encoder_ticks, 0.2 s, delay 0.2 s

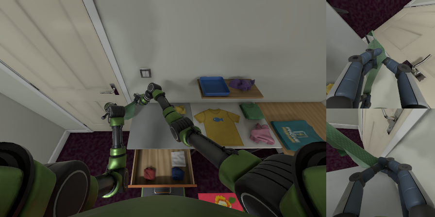R joints -27 42 50 44 -87 14, 674 222 1060, 44 66 -61, 89 -23 38, 0, tips 0 0 143, 12 2 146, -12 4 146. L joints 7 0 115 -39 -67 -132, 552 366 1058, 31 22 -93, 55 76 36, 0, tips 0 0 144, 12 -6 147, -12 -3 146. Torso joints 762. Base. Head 0 55. Camera 107 2 1757, 57 0 -82, 0 -100 0
1746,2526,2618,2547,1058,2209,0,0,0,143,12,2,146,-12,4,146,2124,2048,3357,1604,1289,547,0,0,0,144,12,-6,147,-12,-3,146,762,0,0,2048,2047,2673

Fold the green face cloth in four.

1722,2522,2535,2548,1123,2151,0,0,25,125,12,-19,133,-12,-18,133,2143,1984,3328,1569,1359,617,0,0,-28,124,12,21,132,-12,20,133,762,0,0,2048,2047,2673
